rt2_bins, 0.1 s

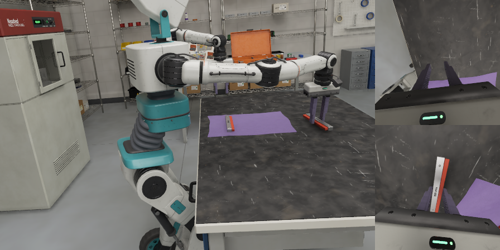R 647 -243 165, 3 17 -98, -97 23 1, 33. L 424 224 242, 0 0 -100, 92 -40 0, 44. Base. Camera -248 -1267 606, 28 91 -31, 94 -32 -9

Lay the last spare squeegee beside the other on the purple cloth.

0 121 133 140 128 128 128 210 128 128 128 128 128 128 168 128 128 128
